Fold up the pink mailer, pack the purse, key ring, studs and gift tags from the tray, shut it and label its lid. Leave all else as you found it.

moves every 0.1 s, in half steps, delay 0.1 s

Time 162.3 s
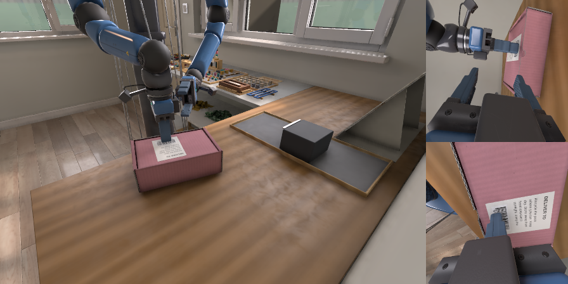C532 R464584382500600499536499407000e407509435 L475567410493510401502599510070e505505519

hold
hold
hold
R490478497500500500510
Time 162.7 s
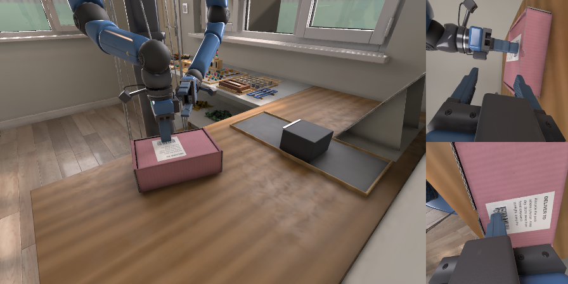C532 R464584382500600500536500407000e407509435 L475567410493510401502599510070e505505519

R478448499502500500527 L502500498
R454442497
R430454498500500500540
R420462499500500500540
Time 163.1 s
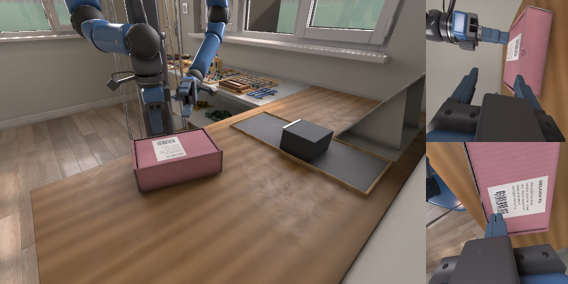C532 R455574382500600500536500407015e399511440 L475567410493511401502599511070e505505519

R418466501500500500540
R418468499500500502540
R424472497500500502526
R454484497
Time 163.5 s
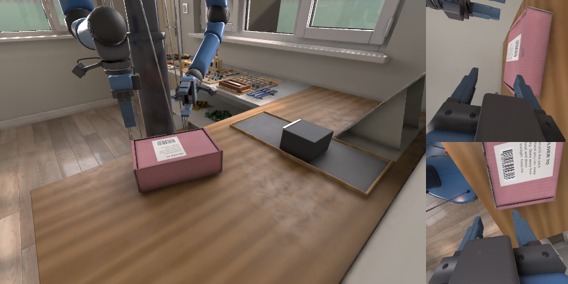C532 R437567382500600500536500407070e391512447 L475567410493511401502599510070e505505519

R484494499
hold
hold
hold
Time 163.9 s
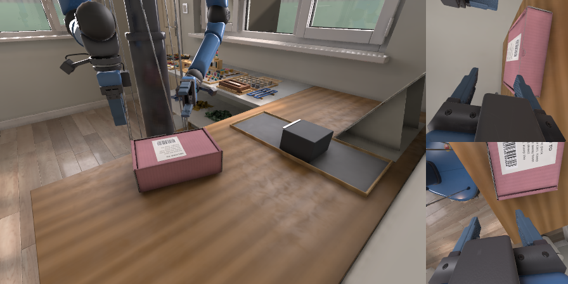C532 R435566382500600500536500407070e390512448 L475567410493511401502599510070e505505519

hold
hold
hold
hold
